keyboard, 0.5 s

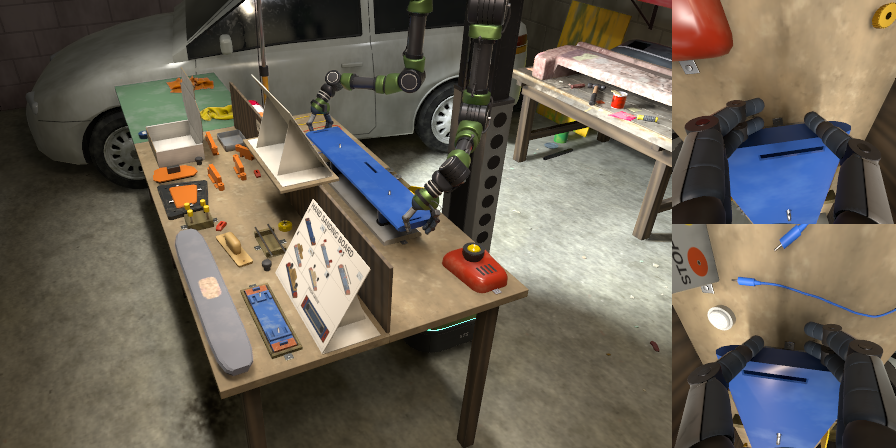R -87 1056 2389, -5 99 -14, 84 12 53, 44, tips 0 -31 146, 12 30 147, -12 30 147. L 260 1057 1598, -15 99 6, -96 -13 -25, 44, tips 0 32 145, 12 -30 146, -12 -30 147. Base. Camera 1154, -1 54 84, 100 1 0

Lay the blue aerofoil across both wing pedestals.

R> a10 r26 w16 k1 j2 z3 thumb 0 1 0 middle 0 0 1 L> d6 r26 s18 k1 j2 z3 thumb 0 -2 0
